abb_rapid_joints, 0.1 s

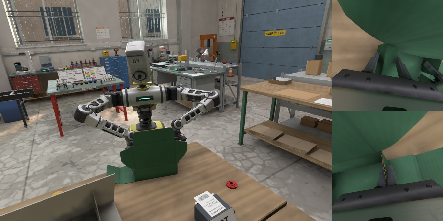R joints 94 29 -127 115 -142 62 -72, 464 -114 850, 56 0 -83, 1 -100 0, 2. L joints 92 43 -114 117 -125 50 -87, 454 106 887, 42 -25 -87, 2 -96 28, 48. Torso joints 420. Base. Camera 1390 -75 1541, -93 16 -34, 18 98 -5
T_ROB_R: MoveAbsJ [94.3,29.2,-126.6,114.5,-141.6,61.9,-72.4], vmax, fine, tool0;
T_ROB_R: g_MoveTo 2.3;
T_ROB_L: MoveAbsJ [92.3,43.1,-114.3,116.9,-125.3,50.4,-86.6], vmax, fine, tool0;
T_ROB_L: g_MoveTo 47.5;
Set_torso [420.4];
Set_base [0.0,0.0,0.0];

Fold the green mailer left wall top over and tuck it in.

T_ROB_R: MoveAbsJ [94.0,28.9,-126.7,114.4,-142.3,61.7,-72.3], vmax, fine, tool0;
T_ROB_R: g_MoveTo 0.0;
T_ROB_L: MoveAbsJ [92.5,35.9,-117.1,114.8,-126.5,58.2,-84.0], vmax, fine, tool0;
T_ROB_L: g_MoveTo 46.9;
Set_torso [421.7];
